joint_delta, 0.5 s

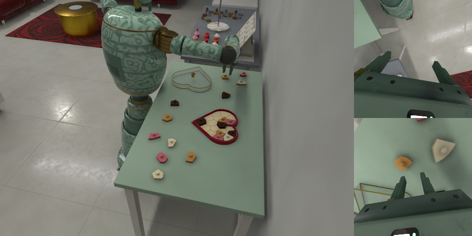R joints 85 66 -92 101 -125 95 1, 454 -374 943, 0 0 -100, 10 -100 0, 38. L joints 169 60 -137 123 164 -113 86, 334 300 1220, 0 0 -100, 0 100 0, 110. Torso joints 359. Base. Camera -805 -1167 1842, 53 52 -67, 71 -70 1

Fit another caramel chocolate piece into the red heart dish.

R490424502437496497515500 B500500500
